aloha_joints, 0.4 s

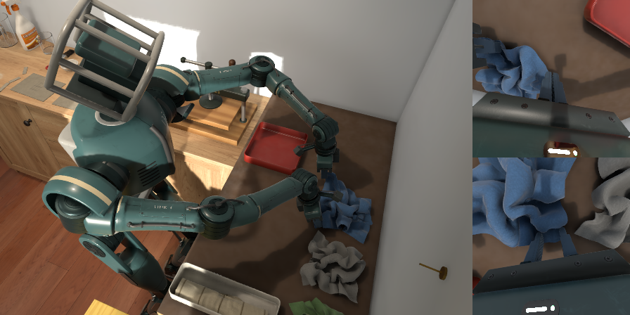R joints 79 -18 -100 38 -106 63 45, 584 136 16, 34 10 -93, 28 -96 0, 32. L joints 88 45 -97 81 83 -75 46, 570 280 73, 17 3 -99, -15 99 0, 2. Torso joints 396. Base. Camera 529 -540 1017, -21 63 -75, 95 33 1
[1.542, 0.780, -1.697, 1.407, 1.450, -1.306, 0.804, 0.02, 1.381, -0.306, -1.739, 0.659, -1.858, 1.092, 0.783, 0.29, 0.396, 0.000, 0.000, 0.000]

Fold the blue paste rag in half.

[1.538, 0.845, -1.699, 1.524, 1.439, -1.326, 0.838, 0.02, 1.385, -0.276, -1.724, 0.746, -1.806, 1.196, 0.805, 0.29, 0.396, 0.000, 0.000, 0.000]
